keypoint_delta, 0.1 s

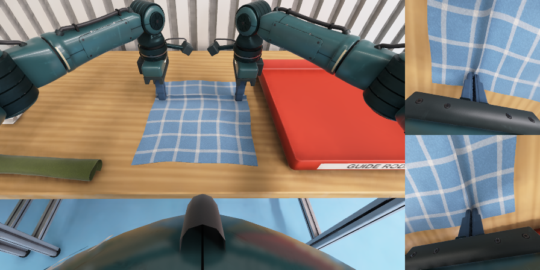R 109 361 474, -1 100 1, 2 -1 100, 3. L -121 361 479, 1 100 0, -2 0 -100, 3. Base. Head 0 49. Camera 375, 0 75 66, 100 0 0

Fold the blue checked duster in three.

R501493501500500494500500503 L500493500500500496500500505 B500500500
